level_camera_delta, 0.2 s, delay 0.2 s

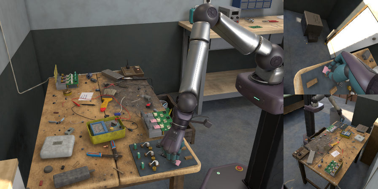R 127 683 763, 8 98 19, -57 20 -80, 1, tips 15 35 124, 16 57 126, 7 44 69, -10 40 60, -21 39 55. Base. Camera 714, 0 46 89, 100 1 0

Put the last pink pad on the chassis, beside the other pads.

R501497499500500500499t500505499i500496499m500500499r500501499l500501499 B500500500
